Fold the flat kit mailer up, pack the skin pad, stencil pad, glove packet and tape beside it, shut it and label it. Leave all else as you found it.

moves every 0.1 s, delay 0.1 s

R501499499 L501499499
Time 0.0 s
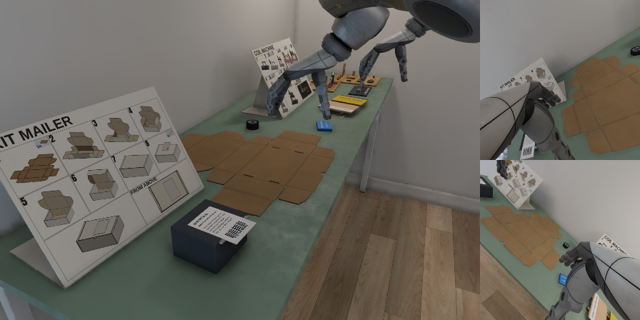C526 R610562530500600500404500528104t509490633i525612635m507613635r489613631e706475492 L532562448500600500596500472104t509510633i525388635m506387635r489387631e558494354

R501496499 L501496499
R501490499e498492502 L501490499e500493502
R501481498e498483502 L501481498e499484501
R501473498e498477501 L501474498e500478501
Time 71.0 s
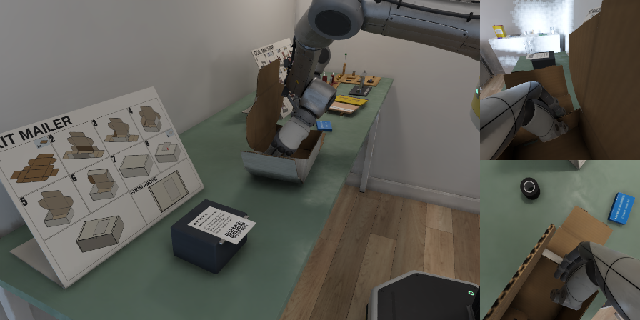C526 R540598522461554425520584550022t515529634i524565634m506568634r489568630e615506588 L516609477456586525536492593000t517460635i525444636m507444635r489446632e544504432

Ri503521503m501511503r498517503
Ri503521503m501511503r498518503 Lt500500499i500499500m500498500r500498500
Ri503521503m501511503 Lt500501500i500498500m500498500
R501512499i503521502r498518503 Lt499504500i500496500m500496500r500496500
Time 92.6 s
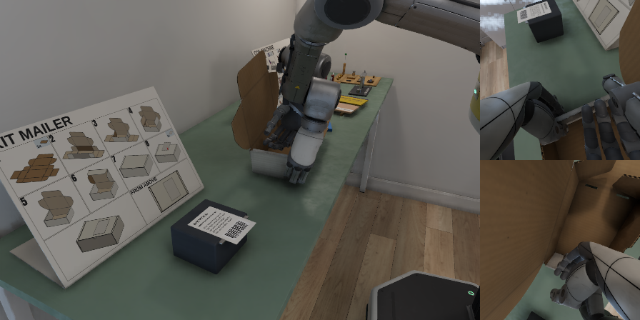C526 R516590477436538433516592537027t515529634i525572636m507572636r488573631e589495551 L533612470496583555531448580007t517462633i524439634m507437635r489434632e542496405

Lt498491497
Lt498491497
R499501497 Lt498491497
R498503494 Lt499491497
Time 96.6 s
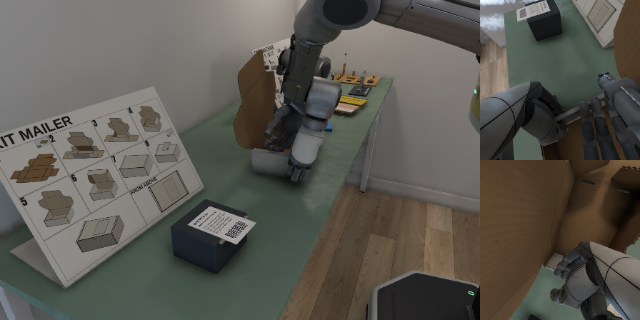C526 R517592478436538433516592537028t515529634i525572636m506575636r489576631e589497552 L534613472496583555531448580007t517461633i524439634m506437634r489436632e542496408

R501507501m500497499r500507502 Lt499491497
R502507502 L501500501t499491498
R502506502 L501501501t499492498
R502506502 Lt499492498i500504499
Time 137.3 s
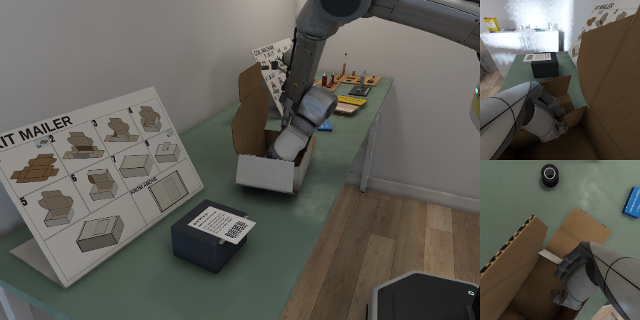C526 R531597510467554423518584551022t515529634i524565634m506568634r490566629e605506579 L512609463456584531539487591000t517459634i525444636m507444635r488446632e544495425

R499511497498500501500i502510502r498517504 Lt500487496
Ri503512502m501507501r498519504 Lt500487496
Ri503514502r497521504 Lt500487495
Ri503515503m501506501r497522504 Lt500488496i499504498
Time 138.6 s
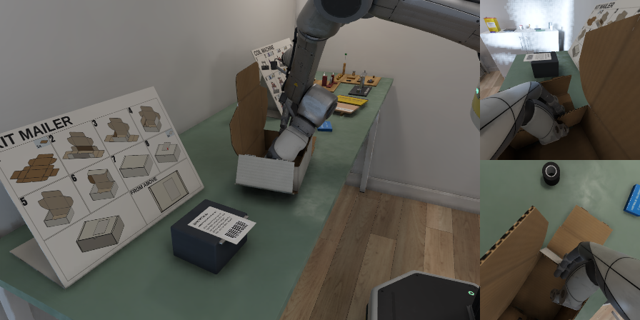C526 R530597509467554423519584551026t515529634i524567635m507574636r489570631e604506578 L512609463457585531539487591011t516465634i525437635m507438635r488440632e544495425

Ri505525502r496526501 Li500498500r500493500
Ri505525502m500499500r496526501 L500488499500499499500t500499500r500499500
Ri505526502r496526502 L502471498499499498500t500501500i500499500m500498500r500500501
Ri505527502m500499499r496527502 L505458496499499493500t499504500i500495500m500496500r500496500
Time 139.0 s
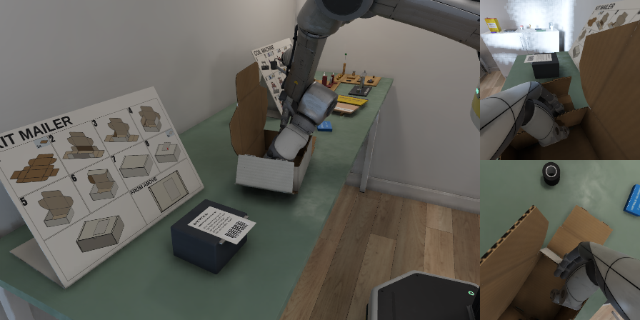C526 R530597509467554423519584551026t515529634i524568635m506574636r489571631e604506578 L512606463457585531538486591019t516466634i525434635m506429635r488432631e545494424

Rm500499499 L507455494500500487500t499507500i500492500m500493499r500493500
Ri506527501m500498499 L506457487503502480500m500493499
Ri506527501 L505461478506504474500m501497500
L501472463512506470500m501502501
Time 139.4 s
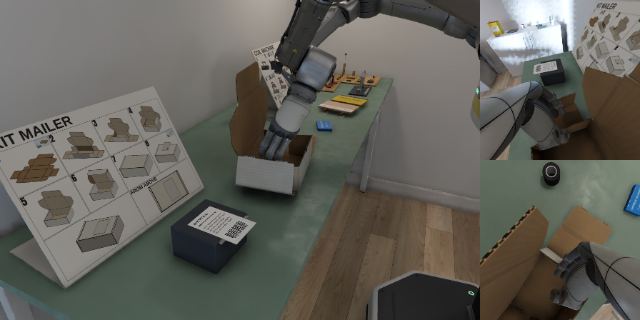C526 R530597509466554423518584551027t515529634i524570635m506573635r489572632e604506578 L516589459475591532535477591033t515473634i525426635m506422634r488425631e547481409

Ri506528501m501499500r495526501 L496484450519507470500t500502500i500499500m500502501r500498500
L493501446523507473500t500502500i500498500
L491515452525506477500t500501500i500499500m500501500r500499500
L491531463524504483500t499504500i500496500m500497500r500497500e513544440
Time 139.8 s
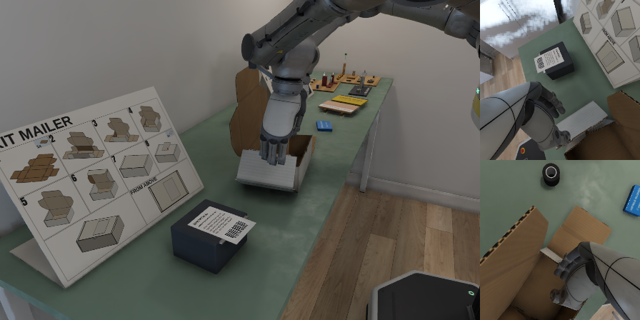C526 R530596509466555423519584552027t515529634i525571636m507571635r489573632e604506578 L517584441514582556528443577035t514475634i525424635m506423635r488423631e552486370

Ri506527500 L491543474522501489500
Rm500501500 L494536485515500495500
Rr495524501 L497518493507500498500t500501500
hold
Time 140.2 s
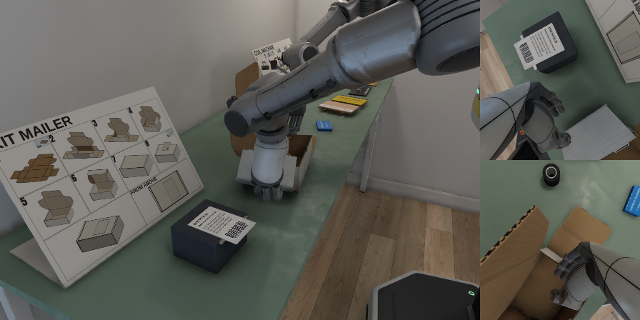C526 R530596509467555423519583552027t515529634i525571636m507571635r489574632e604506578 L515596432526563574520422559041t514478634i525421635m506420635r488420631e555503352

Rr495523501
Rm500502500
Rr495522501
L499501501
Ri507527500m500502501 L499501502
Rr495521501 L499501503
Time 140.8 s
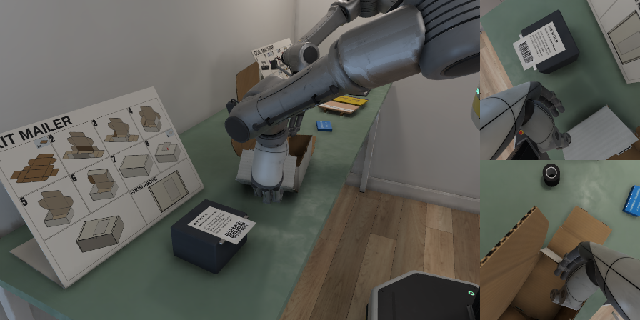C526 R530596509466555423519583552027t515529634i524572636m506572635r489574632e604506578 L515597431526562574520422559041t514478634i525421635m506420635r488420631e556504351

hold
Rr495521502
hold
R502516501r495521502 L500504503503500499500t500502500i500498500m500498500r500497500
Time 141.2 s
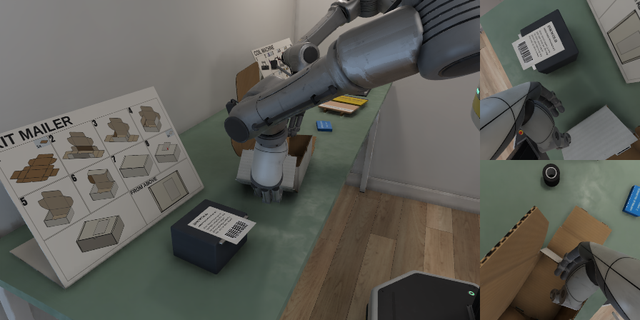C526 R530596509466555424519583552027t515529634i524571635m506572635r489574632e604506578 L514597432526562574520422559041t514478634i525421635m506420635r488420631e555504351

R502514501r495520502 L502514508512499496500t500503500i500497500m500497500r500496500
R502512500 L503521514518499494500t500502500i500498500m500498500r500498500
R502510500i508527500r495519501 L506518520514499495500t499504500i500496500m500496500r500496500
R502509500r495517501 L508509526i500496500m500496500
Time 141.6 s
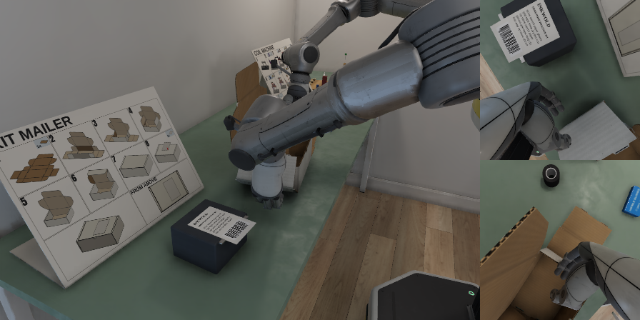C526 R530596509466555424519583552029t515529634i525573635m506573636r489576633e604506578 L515602436528548583515412545046t513480634i525418635m506418635r488417631e555512349

Ri507525501m500499500r496515500 L510502531497500502500
Rr496512500 L511497531491500504500
Ri506522500r496511500 L510491530490500504500t500501500e486476532
Ri506520500r497510501 L509489528491500503500e488476532
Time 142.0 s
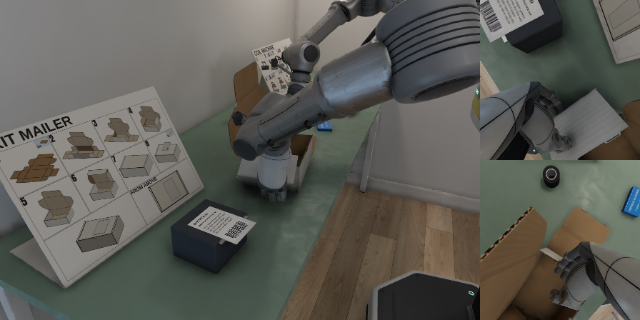C526 R531595510466555423518584552030t515529634i526577636m506573636r488578632e604505579 L519602448527552581517415549053t513483634i525414635m506414635r488414631e551512355

Ri506519500r497509501 L509491527493500502500e489482531
Ri505519500r497508501 L509495527491500502500t500498500i500502500m500503500r500502500e488484537
Ri505518500r497508501 L509500526482500505500t500495500m500501500r500505500e486473557
Rr497507501 L507501522476500508500t501492499i499504500m500502500
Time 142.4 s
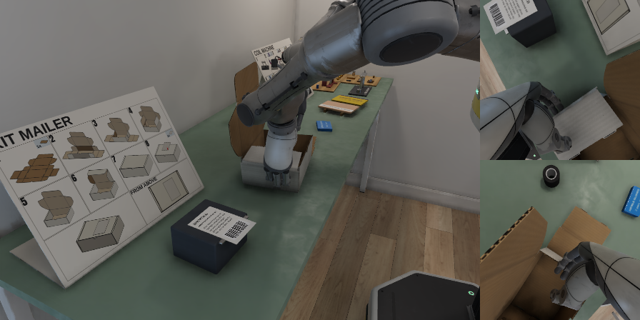C526 R531595509466555423518584552030t515529634i526576636m506572636r488577632e604505578 L523600457525561576519420558053t513484634i525414635m506414635r488414631e547503367

Ri505517501r497507501 L503500513482500506500t500501500i500501500r500499500
Rr498507501 Lt500502500i500501500m500502500r500498500
Ri504518501
Ri504518501r498508502 Lt500501500
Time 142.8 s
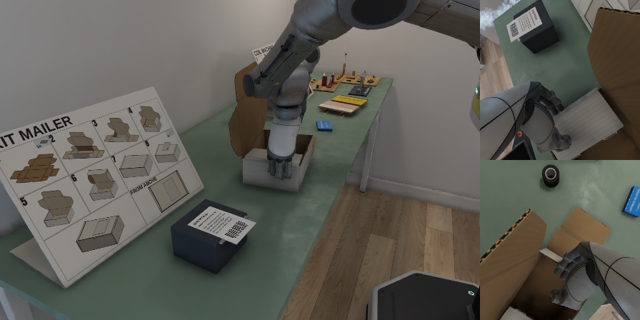C526 R531596510466554423518584551028t515529634i525573636m506572636r488574632e604505579 L524601461520578560524437574049t513481634i525416635m506416635r488416631e544494385

L500501501i500501500m500502500
Ri504517501r498508501
L501500503
Ri504517501r499508501 L501500502i500501500
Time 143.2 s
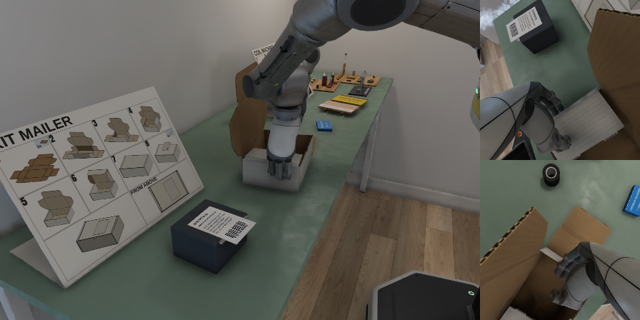C526 R531596509466554423518584551028t515529634i525573636m506572636r488573632e604505579 L524601461520578560524437574049t513482634i525416635m506416636r488416631e544494386

Ri504517501
Lm500502499
Li500501500
Ri504516501 Lt500499500r500501500
L500501498507500498500m500501500r500504500
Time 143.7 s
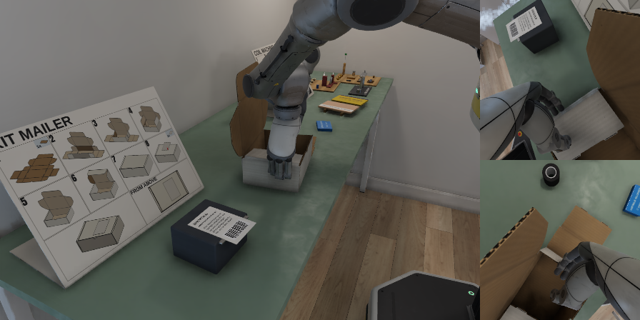C526 R531596509466554423518584551028t515529634i525573636m506572636r489573632e604506579 L524601462520578560524437574048t513482634i525417635m506417635r488416631e544494386

Ri503516501 L499502494516500495500t500492499i500504500m500502500r500506500
L497503491522500492500t500493499r500504500
L496504490524500492500t500494499i500504500m500503500r500503500
L497504493516500495500t500496500i500504500m500503500r500502500
